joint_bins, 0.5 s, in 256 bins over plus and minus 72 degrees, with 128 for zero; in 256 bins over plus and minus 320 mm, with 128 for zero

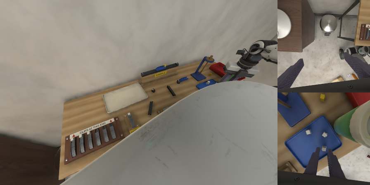R joints 88 115 -102 78 -86 77 15, 153 -727 848, 0 0 -100, -81 -59 0, 24. L joints 15 122 -4 99 123 -98 6, 323 493 1125, 0 0 -100, 0 -100 0, 128. Torso joints 348. Base. Head -35 52. Camera 132 -43 1310, 50 -35 -79, -57 -82 0

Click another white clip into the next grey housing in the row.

128 126 122 126 130 123 128 0 128 128 128 128 128 128 128 255 128 128 128 128 128 128
